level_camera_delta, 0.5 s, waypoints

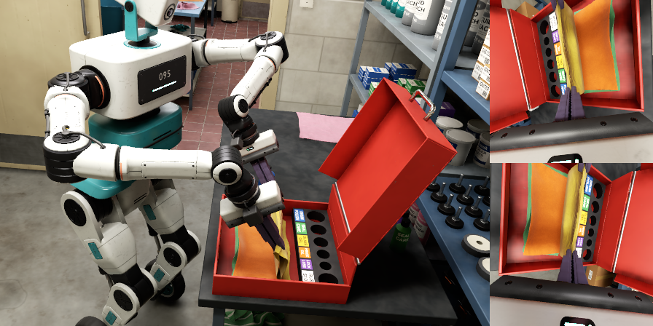R 133 666 770, 50 85 13, 86 -51 -2, 2. L 137 667 973, 49 86 -15, -86 50 2, 2. Base. Camera 780, 4 51 86, 100 -9 0

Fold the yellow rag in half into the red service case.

R470526501500500500498 L470527501500500500498 B500500500
